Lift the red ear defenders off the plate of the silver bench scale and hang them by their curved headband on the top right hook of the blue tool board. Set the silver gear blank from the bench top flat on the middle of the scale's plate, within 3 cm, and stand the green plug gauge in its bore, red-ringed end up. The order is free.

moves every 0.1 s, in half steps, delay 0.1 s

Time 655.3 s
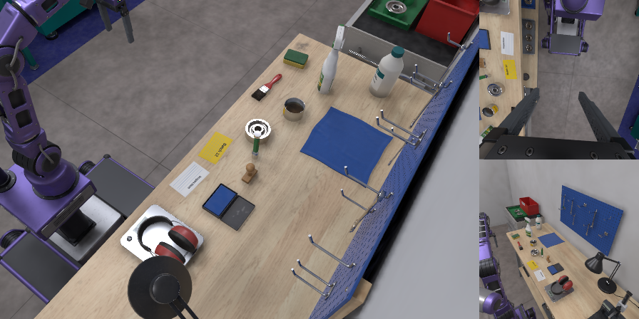C557 R419698489500600500418500558080e363665428

hold
R503504492500504500500
R509508479501508502496
R517516456503516503500
R526526432502526506496
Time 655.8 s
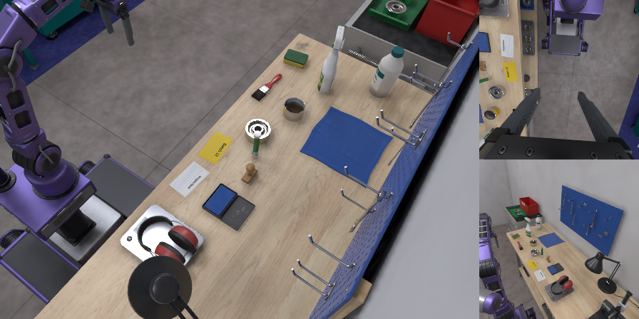C557 R420699486499600500421499561076e362664427

R533536410504534507500
R541542395504540510496
R543546385505544512500
R545548387504546510496
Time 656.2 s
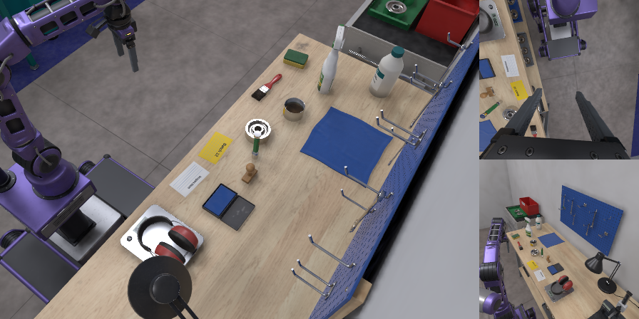C557 R427708465493600504440492580068e359663418

R543548385502546511500
R543548385501544513496
R545550384499544514500
R543550388498544513496
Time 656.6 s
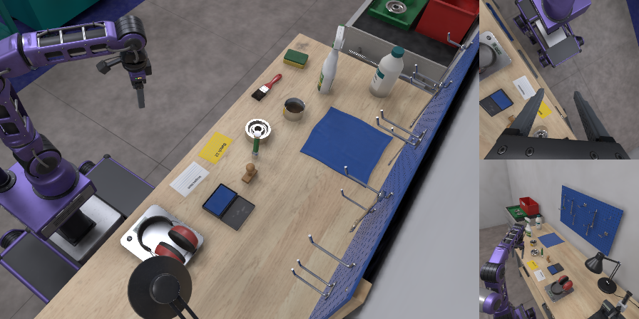C557 R436718441486599510471486595060e359663415

R545552387498544513500
R545554387499542514496
R543554388498542515500
R543554388495544515497
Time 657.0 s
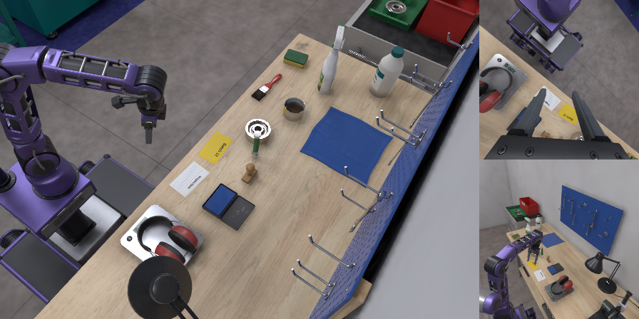C557 R445730416480597516505485599052e369665419

R542556389495542515500
R543560391495542515495
R542562389493542517500
R541562392493538517497
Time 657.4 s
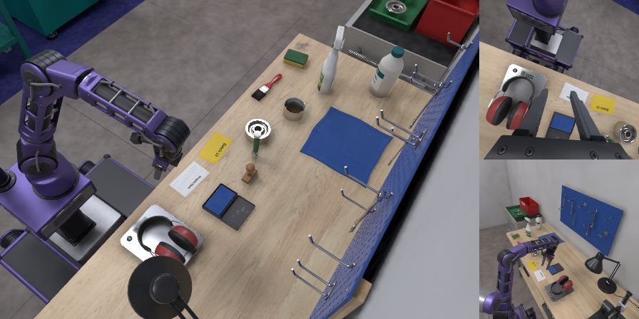C557 R453742392474594520538491592044e391672422

R541564398495532512500
R536562407495526510500
R528554425497516505500
R524542445497508503500
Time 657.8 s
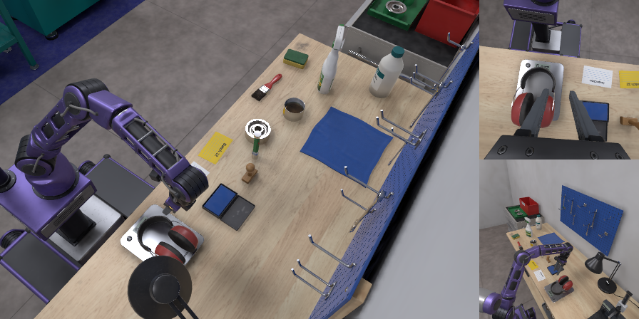C557 R461755370469592524558499582041e413686414

R514524467
R505510488
R500502497
R500500500
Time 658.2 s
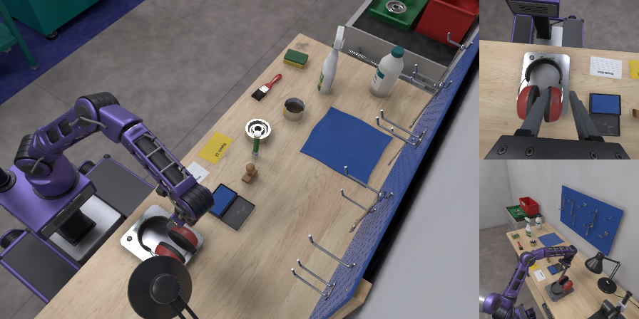C557 R463760365469592523560500580041e419692409

hold
R498504504
R494514505
R489526509
R485540513
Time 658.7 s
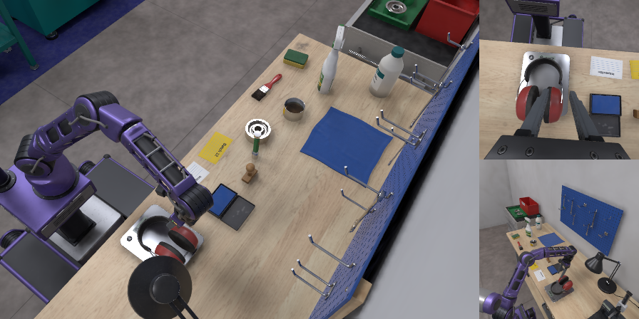C557 R463761365469592523559500580041e418691409

R480554517500498500500
R477562520e501500523
R476564518
R479560516
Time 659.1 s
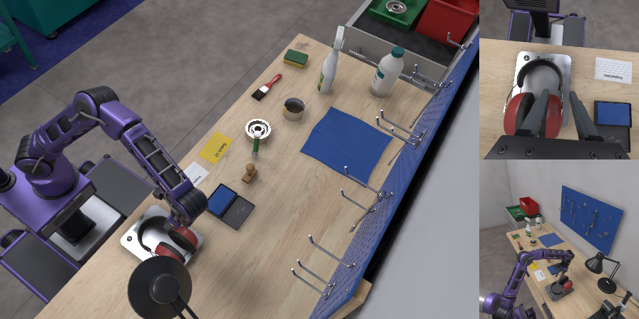C557 R459772368469592523559500581041e418690413

R482550513
R485540510
R490528506
R495518504
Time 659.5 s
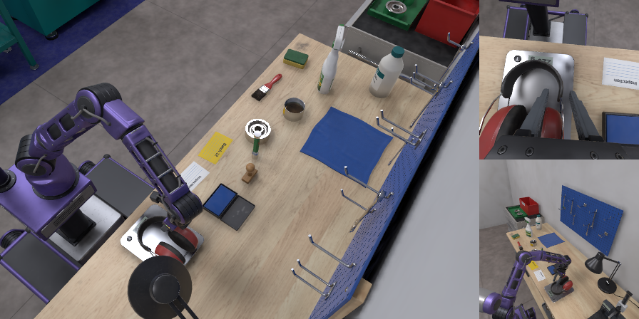C557 R455783372469592523559500581041e418691416

R497510503
hold
hold
R501500502500500500460
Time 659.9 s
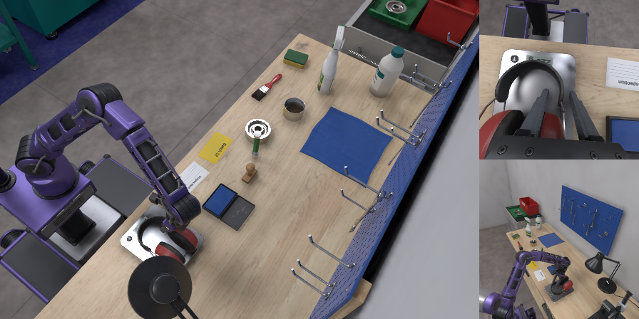C557 R454786372469592523559500581041e419691416

hold
R500500500
hold
hold
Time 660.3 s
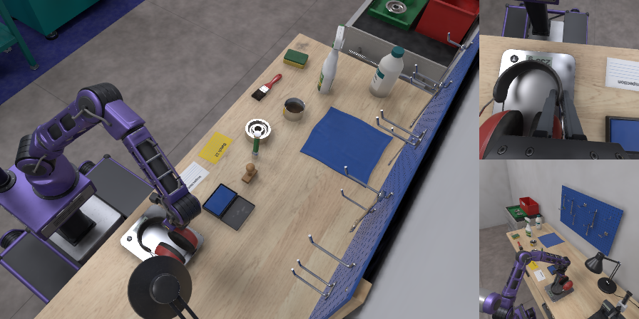C557 R454786372469592523559500581011e419691416

hold
hold
hold
R501500502
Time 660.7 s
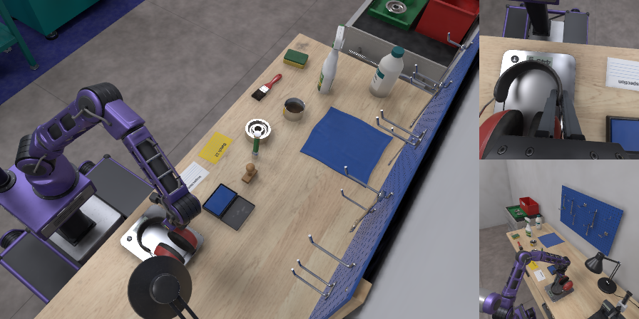C557 R454786372469592523559500581010e419691416

R501490502e503492500
R500474500e503476500
R500466497e502464499
R500468497e502468499
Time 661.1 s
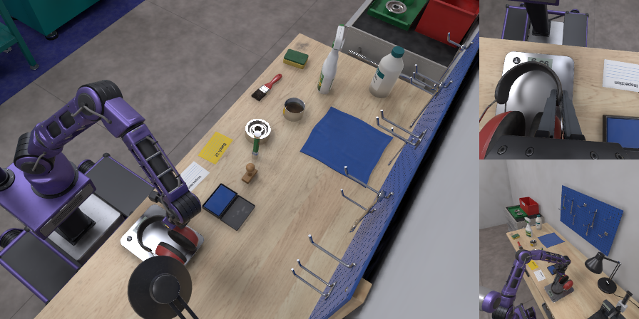C557 R454782372469592524559499581010e419689416

R500482500e500482500
hold
hold
hold
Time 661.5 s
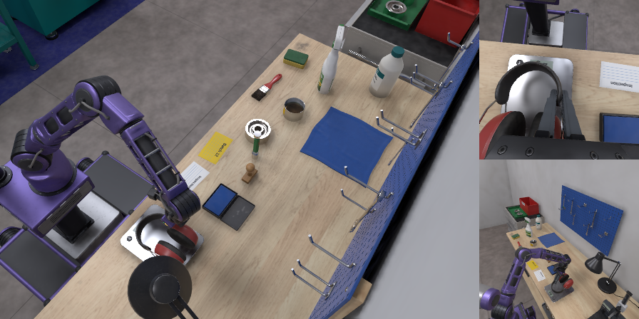C557 R454779372469592524559499581010e419685416

hold
R504484502496504498500
R510470505492508497500
R515452508488516492500
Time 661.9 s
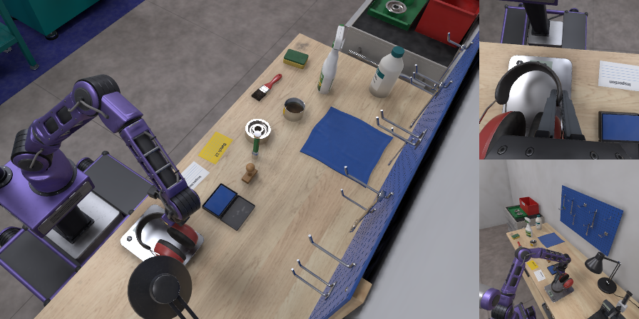C557 R455777372470593523560500580010e418684416

R519436507484526490500
R524422506477536486500
R530418503473544481500
R531418499473550478500
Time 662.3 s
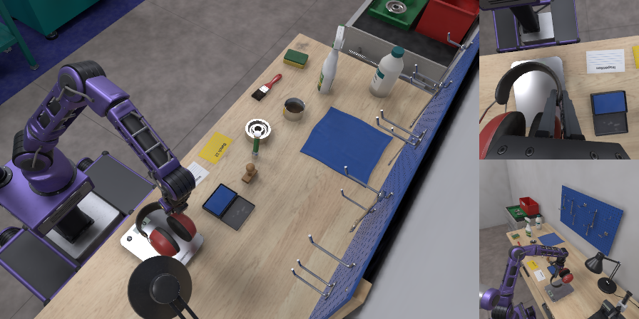C557 R459763374482597515577505564010e411677421

R532418494475552477500
R533420490478552474500e454476532
R534420487479552473500
R535420485482554470500
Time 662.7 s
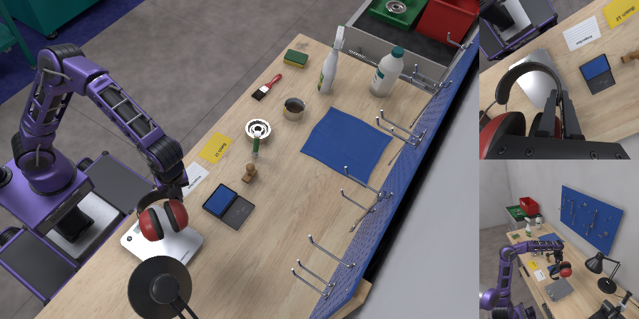C557 R466746372503600500596497529010e400670428

R535420483485554468500
R535420480488552465500
R537420478491550465500
R536420474494550463500
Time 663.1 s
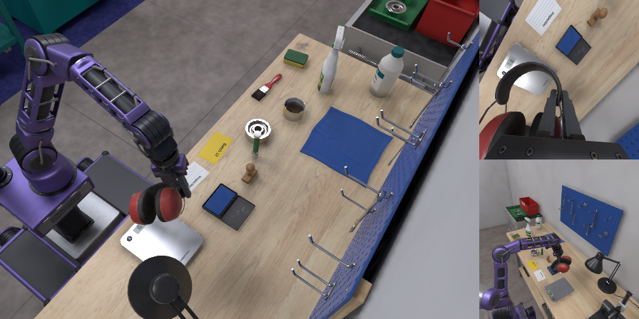C557 R474728368524596484596475491010e391667433

R537424473496550461500e494504527
R537422470499548459500e500508527
R539422469500546457500
R536422466503544455500
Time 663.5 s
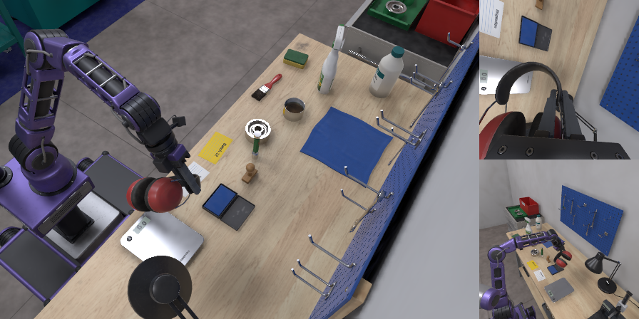C557 R482711362543585470575448460010e389667438

R537424463505542454500
R537424460507538454500
R537424457510536451500
R537428457512534450500
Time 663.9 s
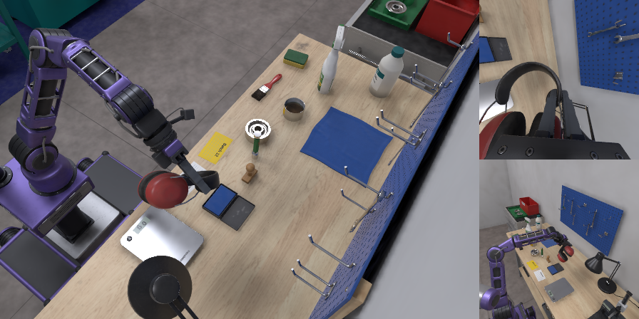C557 R490695353559569458538431439010e391669441

R536428456513532448500
R535430451515530447500
R535430449518528445500
R535434446518524445500
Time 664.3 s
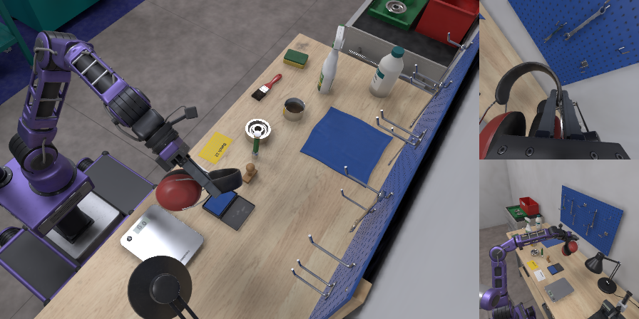C557 R497680343571548448493432427010e394670439

R535438443519520443500
R532442440519516443500
R531446438521512442500e513496451
R530448434521508442500e507492438
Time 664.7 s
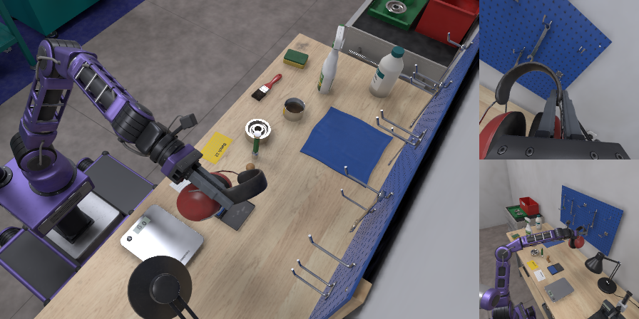C557 R505667330578523443457454423010e397670433

R529454430522506443500e501490425
R523462429520504450500e505496427
R520472435517502459500e528514447
R517480440514500464500
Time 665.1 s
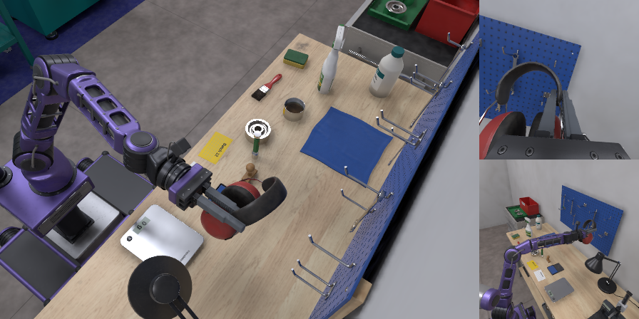C557 R510658315580500440441487420010e399669419

R516484446509498471500
R511488461505498482500
hold
hold
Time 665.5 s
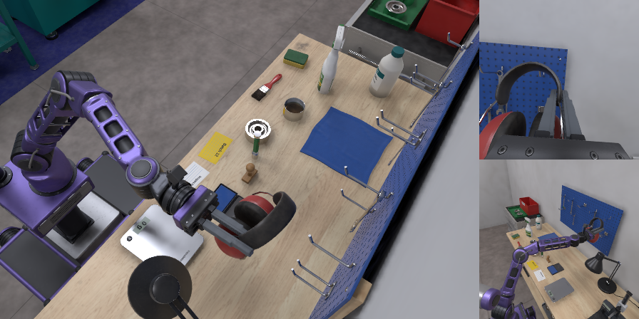C557 R513655305580489441441502420010e408675412

R500500503502500499500
hold
hold
hold
hold
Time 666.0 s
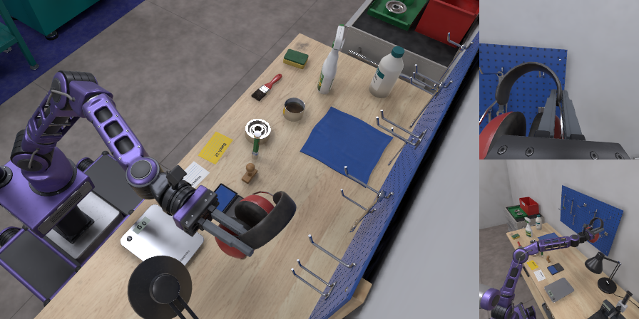C557 R513655305580489441441503419010e409676412

R507498496503500500500
R515498492504498499500
R525498483503494497500
R535496480503492497500
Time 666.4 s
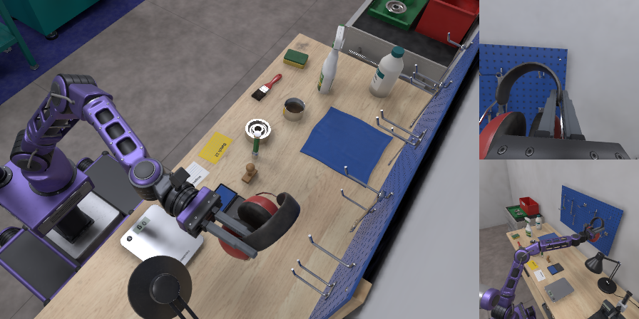C557 R516655304580490442442504419010e409676409

R541498474505492496500
R539498474
R539502474502496499500
R536502477
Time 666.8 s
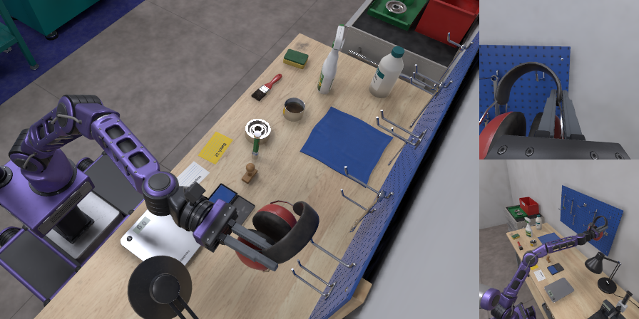C557 R524655298583489445445507417010e413681398

R530504479
R524508485
R515512490
R508516493
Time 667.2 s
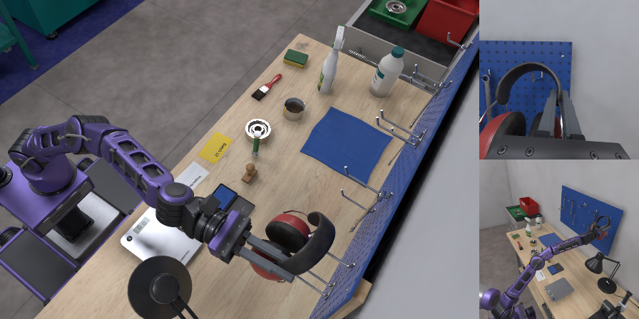C557 R530656294583489446446507416010e418689389

R503516497
R502516499
R500512500
R498508501
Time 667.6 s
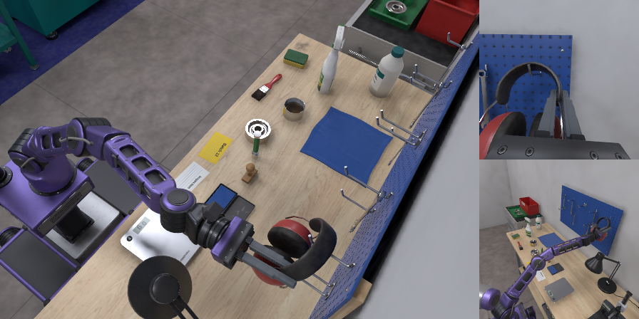C557 R531660293583489446446507416010e418690388

hold
hold
R500502500
hold
R500502500500500500530
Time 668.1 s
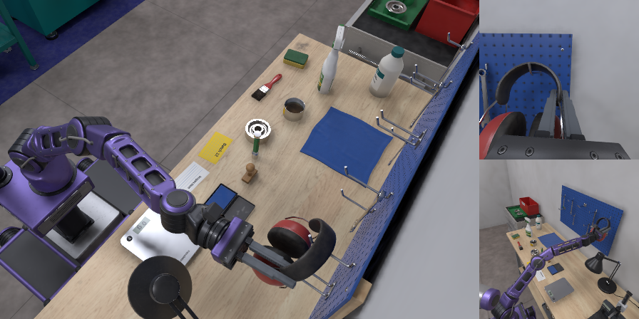C557 R531660293583489446446507416010e418690389

hold
hold
hold
hold
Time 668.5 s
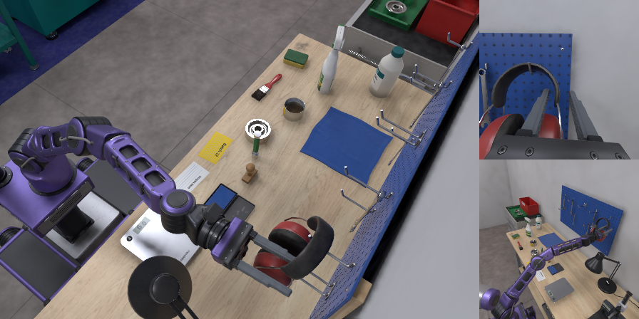C557 R531660293583489446446507416040e418690389

hold
R498500501
R491500505
R481500514
R463498524
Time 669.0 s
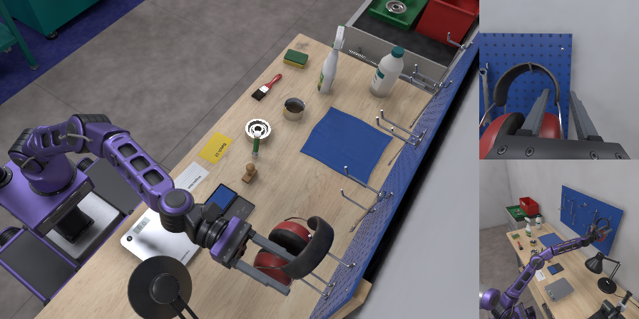C557 R530660294583489446446507416040e418689390

R452498536500500503500e474454568
R442498556497492505500
R441502575492484509500
R447508597485474513500
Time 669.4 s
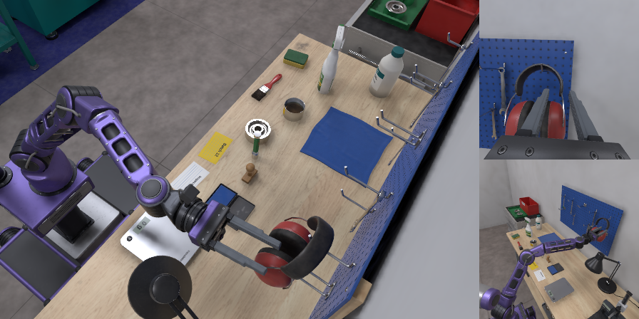C557 R519660304586490449449504414040e412679403

R462518618479464518500
R477528632471454525500
R485534638463448527500e446470518
R492542637457448527500e464480513
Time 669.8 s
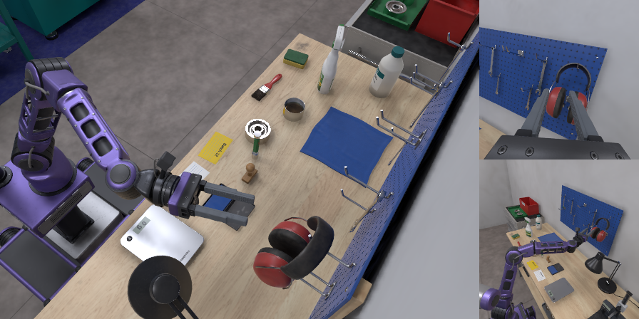C557 R512664330597496476476482405040e397668413

R496548636454448527503e475488511
R497548630453450525500
R500552625450450522500
R502554621449450521500
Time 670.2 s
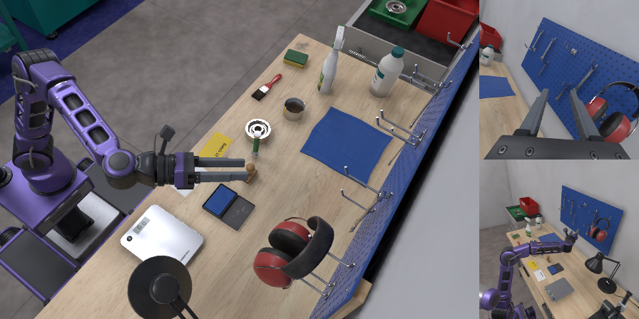C557 R511674358599512511516451415043e390664417

R503558616448450519500
R504558614446450518500
R504558608447450515500e528514520
R503560604448450513500e532518525
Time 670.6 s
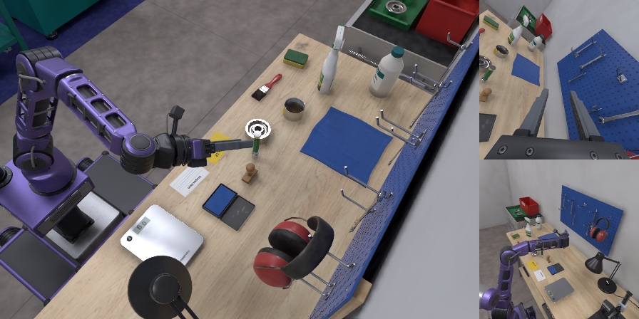C557 R512686383587535536549428451043e392665419

R504562602448450511500e532518525
R505562600450450509500e531520526
R503562595450450506500e532524528
R505564591450450506500e535526531
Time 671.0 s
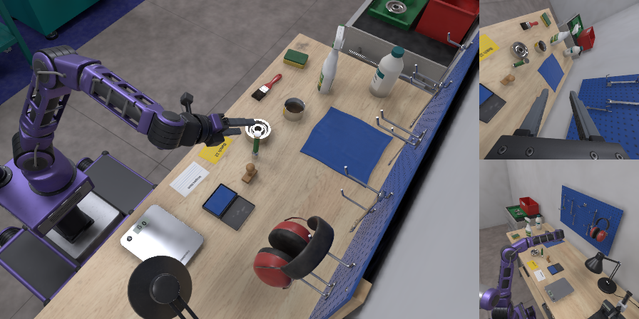C557 R513699405567557547564423502043e398669424

R507564590451448505500e537528534
R508568588452448502500e537532537
R510570587452448502500e534536539
R511572586453446501500e535540541
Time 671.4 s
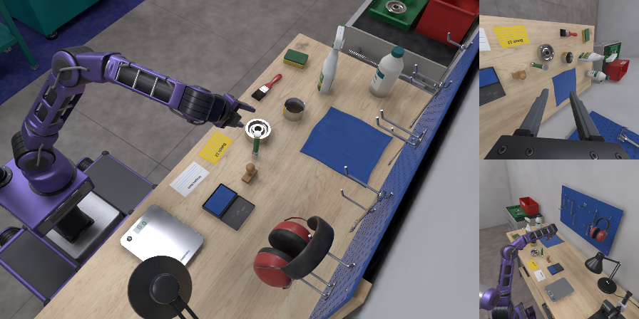C557 R515714424546577544556436553043e406675432

R512572580455446500500
R512574577453444498500
R512572572456444498503
R516574563457444500500
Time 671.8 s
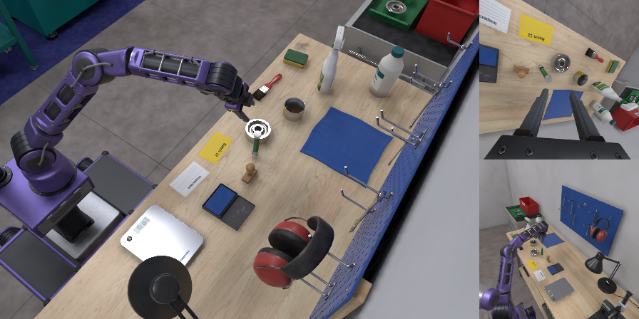C557 R518729441530590530526462589043e413684441

R517580562459446499500
R518590564462450499500
R520596559467456499500
R523604554477466501500
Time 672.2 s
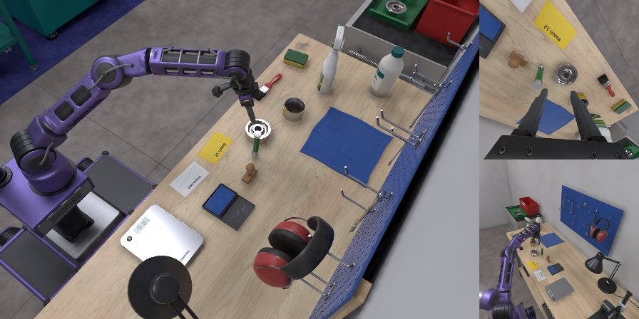C557 R522747455521597512488490599046e420696448

R522604547486478502500e528570526
R519592534491488502500e521562518
R515572524e515546511
R508538509
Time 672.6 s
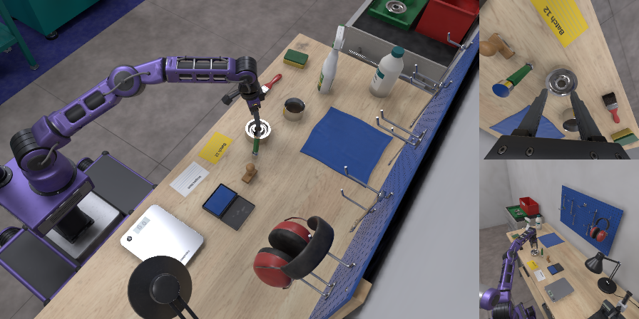C557 R526768464518598505473500596046e427710454

R503512503
hold
hold
R504508502
R507520505
